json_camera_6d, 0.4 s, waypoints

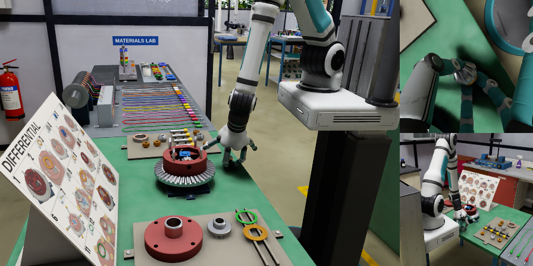R 100 91 1118, -10 74 67, 20 67 -71, 22, tips 0 -19 146, 106 -34 135, 11 16 147, -10 16 147, -106 -35 135. Base. Camera 513, 2 -93 -37
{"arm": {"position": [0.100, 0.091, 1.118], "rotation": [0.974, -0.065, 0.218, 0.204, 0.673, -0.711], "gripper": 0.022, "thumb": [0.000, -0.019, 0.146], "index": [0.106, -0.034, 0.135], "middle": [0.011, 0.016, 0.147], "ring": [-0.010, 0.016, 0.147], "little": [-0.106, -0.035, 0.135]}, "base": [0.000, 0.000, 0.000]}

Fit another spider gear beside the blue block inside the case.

{"arm": {"position": [0.101, 0.059, 1.105], "rotation": [0.976, -0.060, 0.210, 0.195, 0.673, -0.713], "gripper": 0.007, "thumb": [0.000, -0.016, 0.144], "index": [0.101, -0.033, 0.139], "middle": [0.009, 0.012, 0.145], "ring": [-0.009, 0.011, 0.145], "little": [-0.099, -0.032, 0.140]}, "base": [0.000, 0.000, 0.000]}
